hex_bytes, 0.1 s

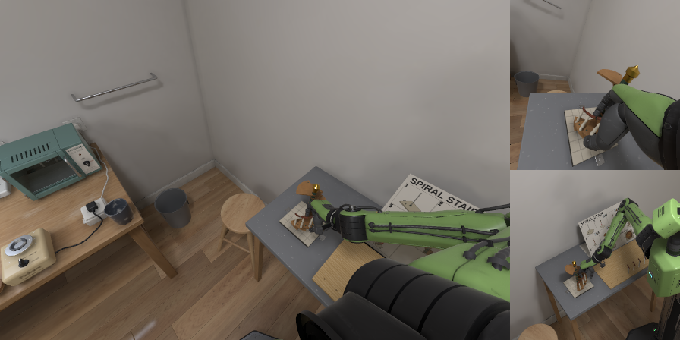R 191 640 371, -17 98 6, -6 -7 100, 26, tips 15 18 125, 15 76 126, 7 43 74, -10 40 66. Base. Head -29 46. Camera 770, 0 72 70, 100 0 0

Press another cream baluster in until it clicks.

800800800800800800B93800800800800800800800800800800800800800800800800800
